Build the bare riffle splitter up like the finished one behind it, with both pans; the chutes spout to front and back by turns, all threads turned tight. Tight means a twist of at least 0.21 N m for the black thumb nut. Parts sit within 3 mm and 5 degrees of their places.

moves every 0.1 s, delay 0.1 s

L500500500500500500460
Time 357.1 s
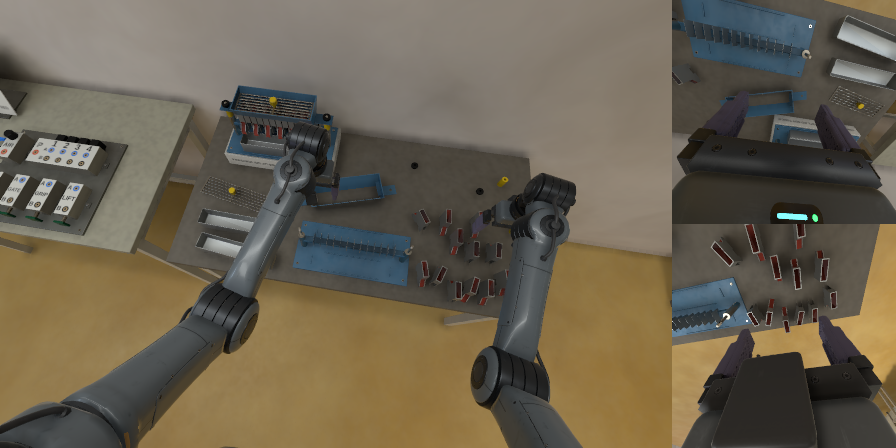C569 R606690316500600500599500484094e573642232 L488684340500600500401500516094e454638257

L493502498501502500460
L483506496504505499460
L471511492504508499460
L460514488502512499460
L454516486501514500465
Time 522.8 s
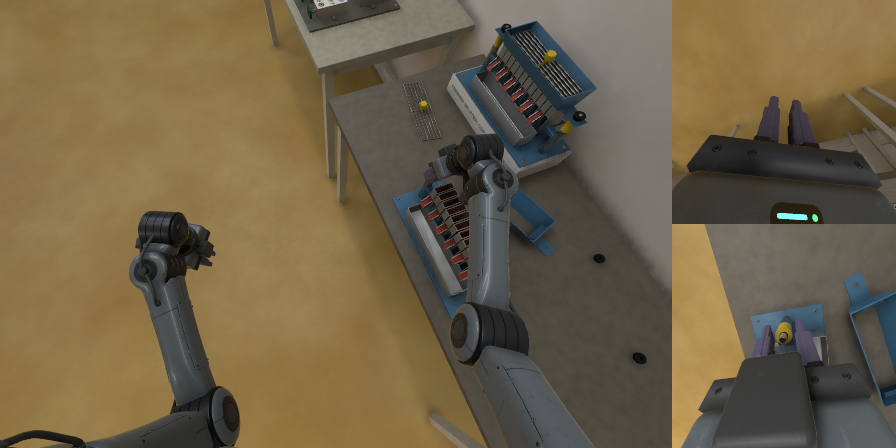C569 R565681359488594532594500535032e558631252 L414694300500600500516500599017e442651217

R502468492
R503474492
R502483494
hold
R500499500
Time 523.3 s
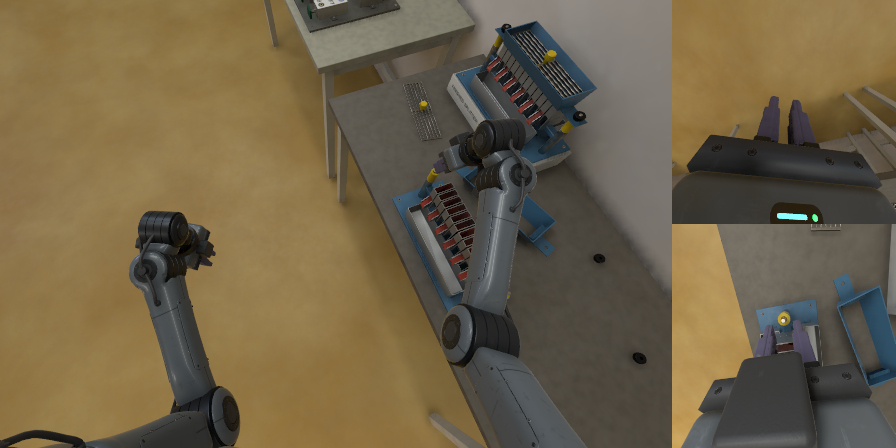C569 R566668355488594532593500535026e555632251 L414694300500600500516500599017e442651217

hold
hold
B501501498
B505507491
B511516480
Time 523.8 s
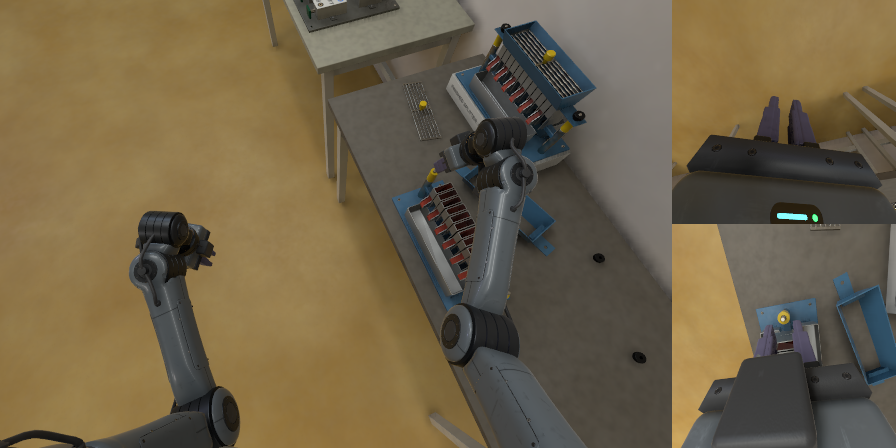C569 R567668355488594532594500535026e555632252 L415694301500600499517501599017e442651218

B518524467
B524532456
B530539447
B534544440
B537547434
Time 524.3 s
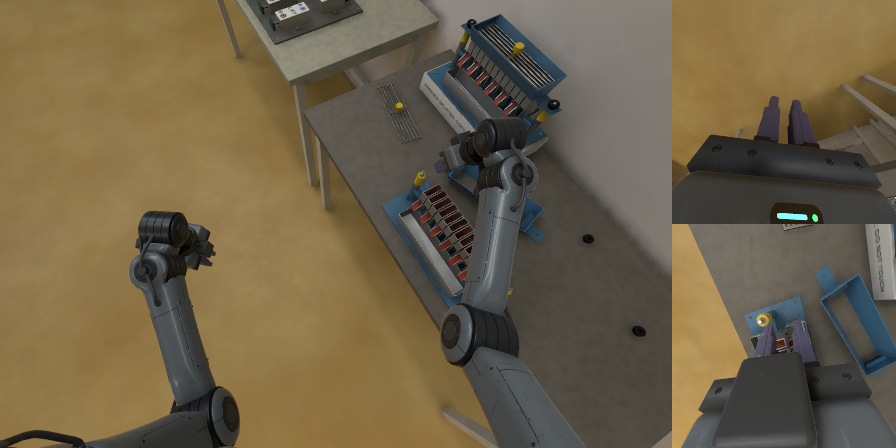C569 R572670354490594532595500531026e556634251 L418695307500600500521500598017e442653222

B540549430
B541550429
B540550430
B538548433
B535544438
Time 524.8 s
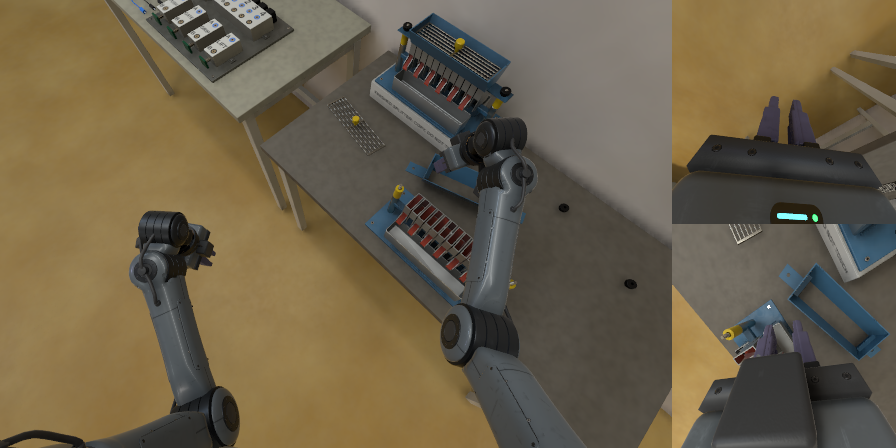C569 R569666355490594533595500530026e552630252 L415692309500600499522501598017e438650224

B531540444
B526534453
B520526464
B514518475
B507510486
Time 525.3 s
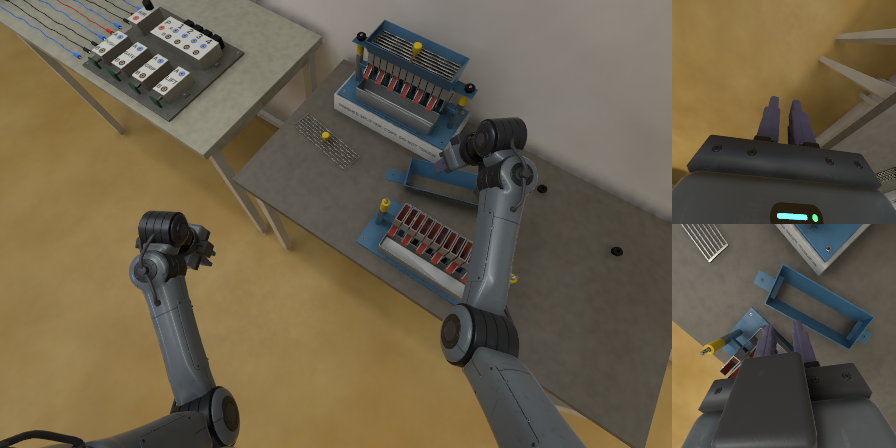C569 R574672356488594532594500534026e562636252 L422698304500600499518501598017e449656220

hold
hold
hold
hold
hold
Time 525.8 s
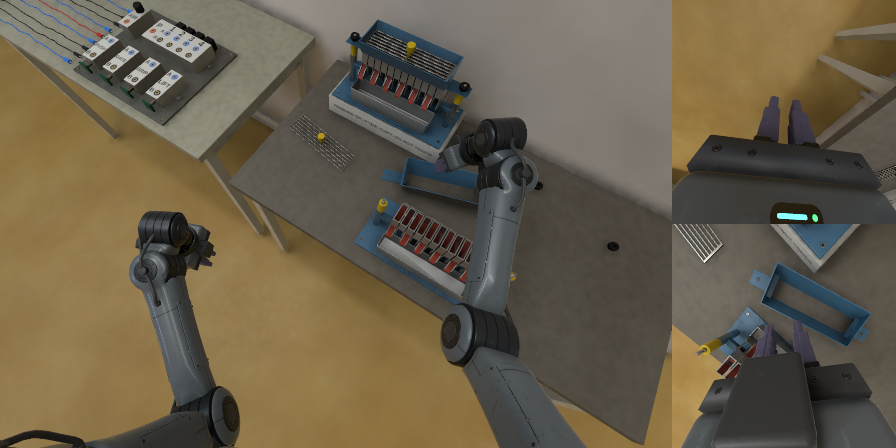C569 R573672356488594532593500536026e562636252 L422698301500600500516500599017e450655218

hold
hold
R504509499502493495500
R508520497503485490500
R512530495504479486500
R514534496505474483500
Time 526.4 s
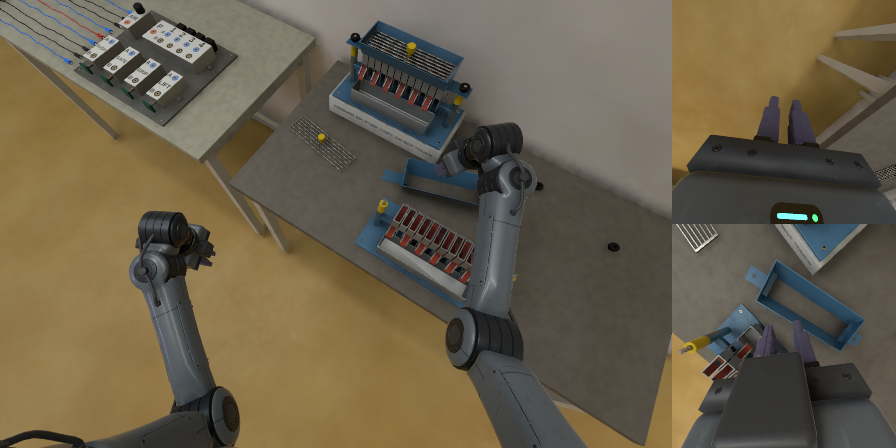C569 R575678355493594533586489549026e568639249 L422698300500600500516500599017e450656217

R515537495504472481500
R515536495504473481500
R514537495503473481500
R514536495502474481500
R511529496501481486500
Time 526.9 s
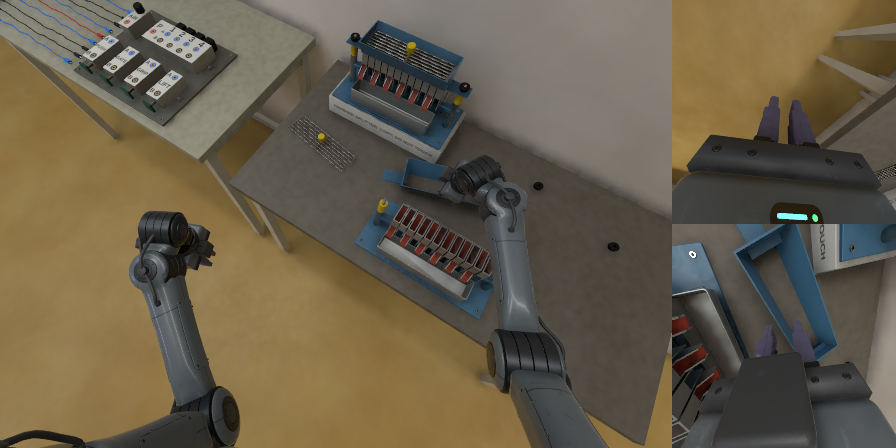C569 R583698352508591540541461582026e586639242 L422698300500600500516500599017e450656217

R506521497500490492500
R502511499500496497500
hold
hold
R500500500500500500500
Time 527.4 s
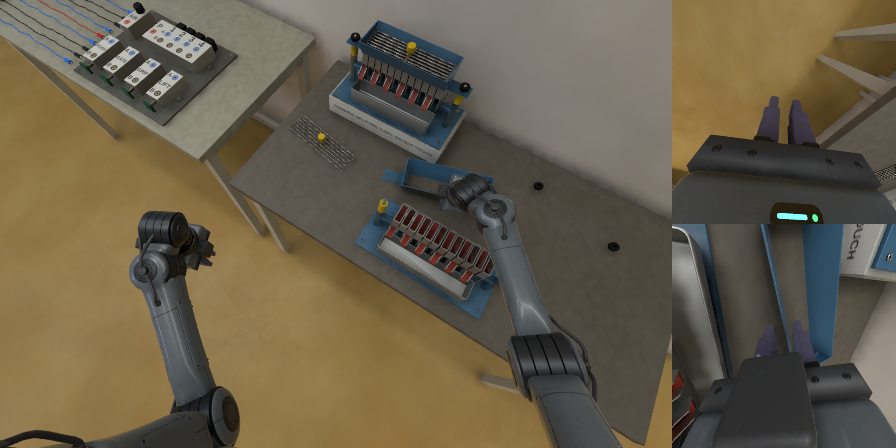C569 R586706352512590542525457587026e588638242 L422698301500600500516500599017e450655217

R499501501
R501506503
R502512506
R502516508
R502518509
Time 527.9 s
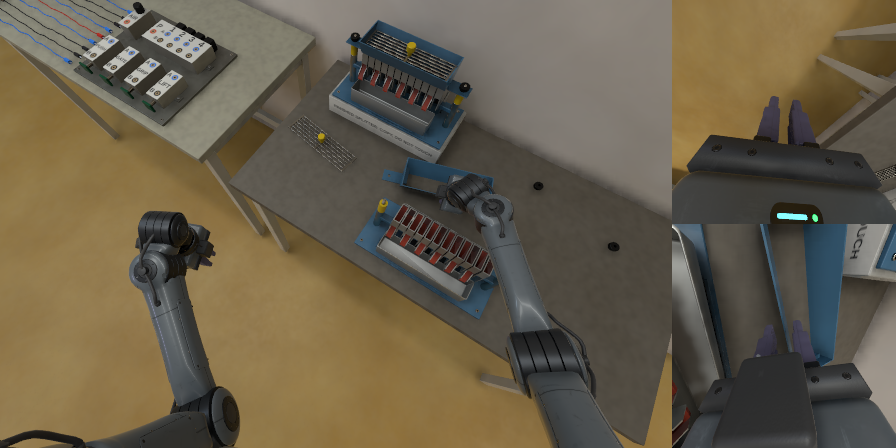C569 R586710353512590541525457587026e587636246 L422698301500600500516500599017e450656217

R502517508
R502513506
R502507503
R500502501
hold
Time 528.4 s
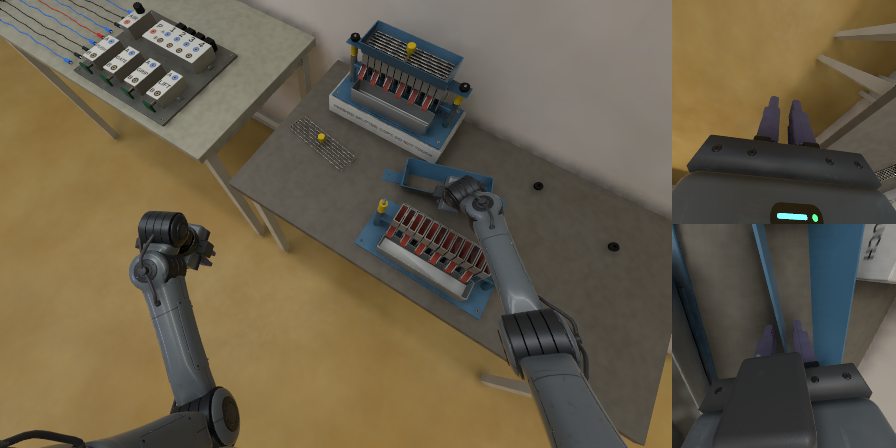C569 R587717356512590541525457587026e584633251 L422698301500600500516500599017e450656217

R500500500500500500474
hold
hold
hold
hold
hold
